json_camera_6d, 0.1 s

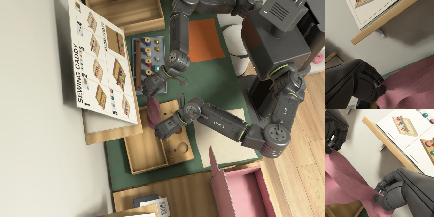R -45 -59 1327, -14 44 89, -88 35 -32, 0, tips 14 37 102, 18 50 105, 3 50 105, -11 46 103, -23 47 92. L -5 87 1291, -19 33 92, 85 -42 33, 0, tips 14 -38 102, 17 -50 104, 4 -50 104, -10 -47 102, -24 -49 91. Base. Camera 1458, -4 -36 -93
{"right": {"position": [-0.045, -0.059, 1.327], "rotation": [0.447, 0.828, -0.340, -0.883, 0.347, -0.315], "gripper": 0.000, "thumb": [0.014, 0.037, 0.102], "index": [0.018, 0.050, 0.105], "middle": [0.003, 0.050, 0.105], "ring": [-0.011, 0.046, 0.103], "little": [-0.023, 0.047, 0.092]}, "left": {"position": [-0.005, 0.087, 1.291], "rotation": [-0.493, -0.846, 0.203, 0.849, -0.417, 0.325], "gripper": 0.000, "thumb": [0.014, -0.038, 0.102], "index": [0.017, -0.050, 0.104], "middle": [0.004, -0.050, 0.104], "ring": [-0.010, -0.047, 0.102], "little": [-0.024, -0.049, 0.091]}, "base": [0.000, 0.000, 0.000]}

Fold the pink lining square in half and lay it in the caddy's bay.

{"right": {"position": [-0.042, -0.080, 1.327], "rotation": [0.439, 0.830, -0.344, -0.890, 0.347, -0.296], "gripper": 0.000, "thumb": [0.014, 0.042, 0.100], "index": [0.018, 0.046, 0.103], "middle": [0.003, 0.048, 0.104], "ring": [-0.011, 0.046, 0.103], "little": [-0.023, 0.048, 0.092]}, "left": {"position": [-0.002, 0.067, 1.298], "rotation": [-0.455, -0.882, 0.123, 0.865, -0.404, 0.298], "gripper": 0.001, "thumb": [0.014, -0.040, 0.100], "index": [0.017, -0.048, 0.103], "middle": [0.004, -0.050, 0.104], "ring": [-0.010, -0.048, 0.102], "little": [-0.024, -0.049, 0.091]}, "base": [0.000, 0.000, 0.000]}
